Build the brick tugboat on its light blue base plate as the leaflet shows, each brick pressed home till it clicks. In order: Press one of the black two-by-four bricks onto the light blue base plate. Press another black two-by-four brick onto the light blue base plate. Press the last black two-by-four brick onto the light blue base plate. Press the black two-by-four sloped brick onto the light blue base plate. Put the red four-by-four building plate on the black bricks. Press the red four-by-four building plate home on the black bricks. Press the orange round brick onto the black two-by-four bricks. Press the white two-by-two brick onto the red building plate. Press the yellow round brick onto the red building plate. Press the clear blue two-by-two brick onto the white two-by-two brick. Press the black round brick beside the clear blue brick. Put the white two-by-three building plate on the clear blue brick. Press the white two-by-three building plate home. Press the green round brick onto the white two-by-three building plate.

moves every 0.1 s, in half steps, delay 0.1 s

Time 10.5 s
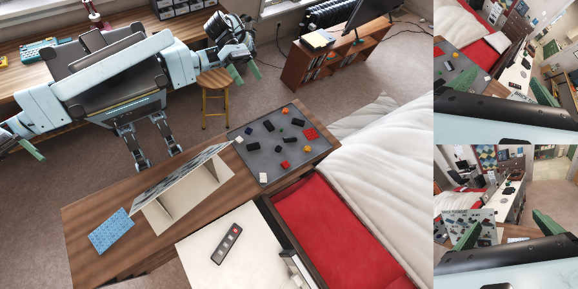C561 R378622293575534443440497420110e282658318 L531621378553540425437460434110e535654463

hold
R500494500 L500494500
R499480501e496480504 L499480501e500482500
R497462503499500499500e496464507 L497462503499500499500e500468500
R499448501e491446513 L499448504e497452506
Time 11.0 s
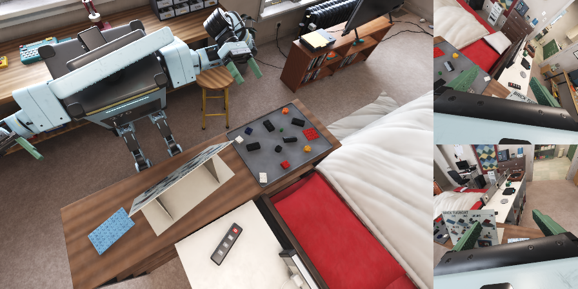C561 R377617294575534443440497420110e281653320 L531616379553539425436460434110e535649463

R500446503e487434518 L499446501e496444510
R500448503e491440513 L499448501e496446507
R500456500e495450509 L500454500e496454507
R500460497e495454509 L501460499e495458506
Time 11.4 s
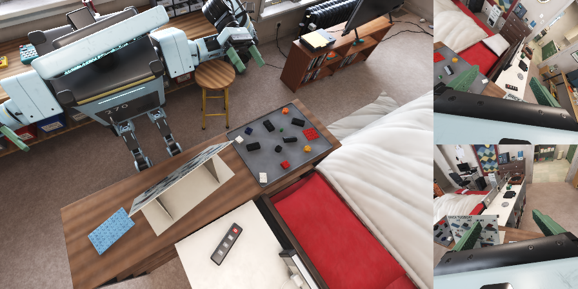C561 R377605294575533443441497420110e279639323 L530605379553539425436460434110e534637465

R500470497e499466504 L500470497e495466506
R503486497501500501500e504484498 L501486496501500501500e499482501
R504500496e504494498 L503500494
hold
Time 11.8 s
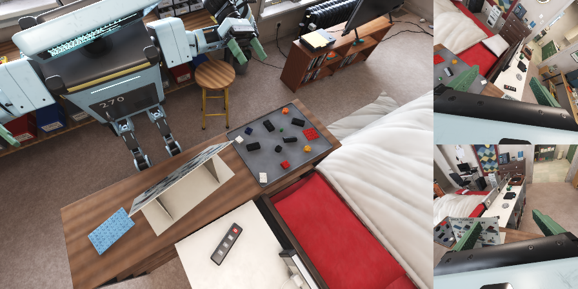C561 R378602293575534443440497420110e279635323 L531601378553540425437460434110e534632466

R500502500
hold
hold
hold
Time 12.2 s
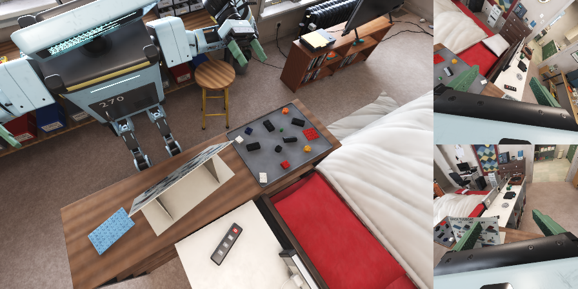C561 R378602293575535443441497420110e279635323 L531602378553540425437460434110e534633465

L501496499497500500500
L504490496494500500500
L507484493490498499500
L511478488484498499500
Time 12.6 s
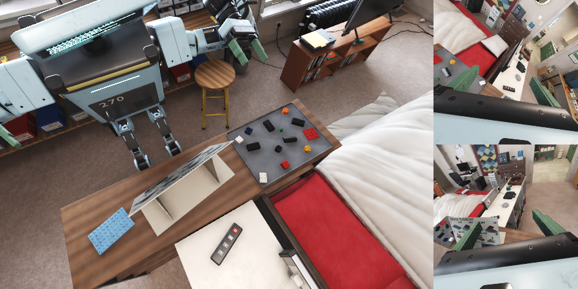C561 R378602293575534443441497420110e279635323 L532600377553537424437458435110e534633465

L514472485480498501500
L518466484476496500500
L521458484472496498500e499504501
L522452482469498496500e499506499
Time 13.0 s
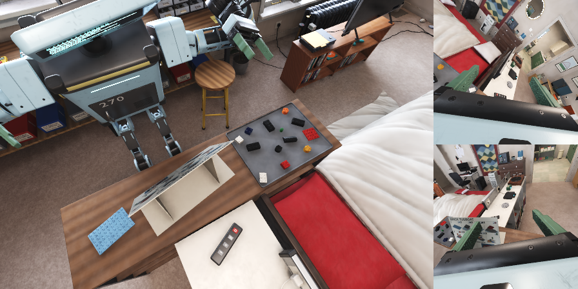C561 R378602293575534443441497420110e279635323 L535592374555523420438447442110e534634465

L523446483464498494500e499510501
L525442485462498495500
L525436488461500492500
L522434491460502490500
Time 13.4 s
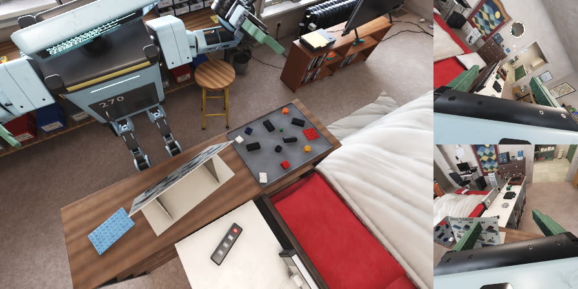C561 R378602293575534443441497420110e279635323 L541580371557498418436436458110e534636465

L521432495457502488500e499514499
L517432499458504483500e497514503
L510434504461506480500e497514503
L505438507462508479500e499518499
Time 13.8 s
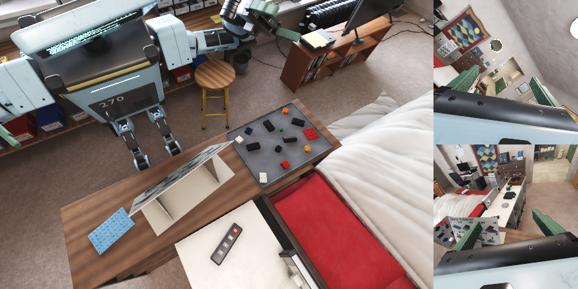C561 R378602293575535443441497420110e279635323 L544565370552467421427434480110e533638465

L497442506464510475500e499518499
L490452505469512472500e497516500
L482462505476512467500e497518500
L475476501481514464500e496518502
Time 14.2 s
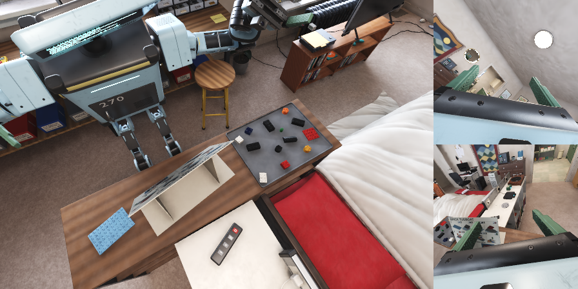C561 R378602293575534443441497420110e279635323 L542554372535440428414449500110e533642465

L469492493487518464500e496518502
L464506489494518462500e496516502
L464526480504518463500e496518502
L464542475513516463500e494516503
